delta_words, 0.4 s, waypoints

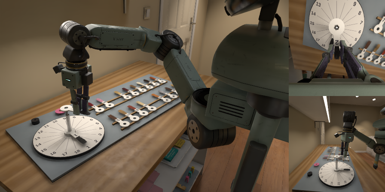R -208 372 631, -6 100 3, 38 -1 93, 18. Base. Camera 518, 1 45 89, 100 -3 0

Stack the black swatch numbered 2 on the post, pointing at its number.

R down 5 away 1 tipaway 0 close 7 B500500500
